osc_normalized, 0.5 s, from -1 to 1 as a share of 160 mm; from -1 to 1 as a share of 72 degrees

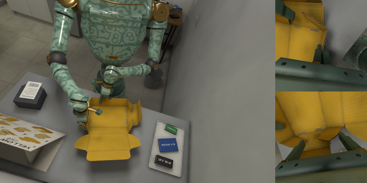R 527 -147 81, -3 7 -100, 100 -6 -4, 104. L 393 -74 42, 34 -28 -90, -93 3 -36, 3. Base. Camera 884 -56 901, -54 21 -82, 10 98 19

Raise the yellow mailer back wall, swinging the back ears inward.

[-0.217, -0.024, 0.051, 0.048, 0.049, 0.206, -0.88, 0.000, 0.000, 0.000, 0.000, 0.000, 0.000, 0.94, 0.000, 0.000, 0.000]
